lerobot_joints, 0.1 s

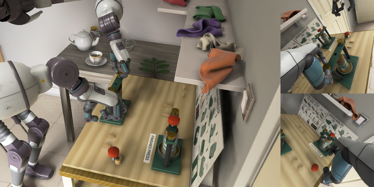R joints 104 70 -77 119 68 -60 32, 687 -276 230, 2 1 -100, 93 37 2, 29, tips 24 24 134, 25 92 135, 8 54 93. L joints 116 57 -98 127 60 -54 43, 623 103 186, 3 -1 -100, -80 60 -3, 10, tips 27 -37 133, 26 -79 135, 9 -56 79. Torso joints 455. Base. Camera 935 -907 841, -16 80 -58, 97 24 6
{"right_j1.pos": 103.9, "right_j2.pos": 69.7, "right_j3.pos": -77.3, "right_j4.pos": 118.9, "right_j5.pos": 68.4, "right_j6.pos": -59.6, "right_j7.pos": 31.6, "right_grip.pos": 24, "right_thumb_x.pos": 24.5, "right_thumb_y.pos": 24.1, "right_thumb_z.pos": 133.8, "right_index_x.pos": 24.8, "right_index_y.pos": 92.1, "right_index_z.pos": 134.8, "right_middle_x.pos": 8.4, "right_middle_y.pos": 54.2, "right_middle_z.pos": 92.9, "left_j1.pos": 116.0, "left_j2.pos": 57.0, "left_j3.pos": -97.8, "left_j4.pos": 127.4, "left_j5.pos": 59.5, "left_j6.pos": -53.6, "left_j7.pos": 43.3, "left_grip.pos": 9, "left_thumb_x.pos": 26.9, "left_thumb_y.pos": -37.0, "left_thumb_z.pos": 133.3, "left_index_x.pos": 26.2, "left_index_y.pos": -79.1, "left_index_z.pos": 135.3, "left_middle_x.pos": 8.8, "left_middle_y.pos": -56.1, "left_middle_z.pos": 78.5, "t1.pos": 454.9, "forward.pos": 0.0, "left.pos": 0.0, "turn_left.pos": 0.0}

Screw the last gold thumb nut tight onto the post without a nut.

{"right_j1.pos": 103.9, "right_j2.pos": 69.7, "right_j3.pos": -77.3, "right_j4.pos": 118.8, "right_j5.pos": 68.4, "right_j6.pos": -59.6, "right_j7.pos": 31.7, "right_grip.pos": 24, "right_thumb_x.pos": 24.4, "right_thumb_y.pos": 24.2, "right_thumb_z.pos": 133.9, "right_index_x.pos": 24.8, "right_index_y.pos": 92.1, "right_index_z.pos": 134.7, "right_middle_x.pos": 8.4, "right_middle_y.pos": 54.2, "right_middle_z.pos": 93.0, "left_j1.pos": 116.6, "left_j2.pos": 57.4, "left_j3.pos": -98.3, "left_j4.pos": 125.4, "left_j5.pos": 66.8, "left_j6.pos": -49.6, "left_j7.pos": 31.5, "left_grip.pos": 0, "left_thumb_x.pos": 22.9, "left_thumb_y.pos": -53.9, "left_thumb_z.pos": 125.2, "left_index_x.pos": 29.2, "left_index_y.pos": -61.1, "left_index_z.pos": 126.3, "left_middle_x.pos": 8.8, "left_middle_y.pos": -56.2, "left_middle_z.pos": 78.4, "t1.pos": 454.9, "forward.pos": 0.0, "left.pos": 0.0, "turn_left.pos": 0.0}
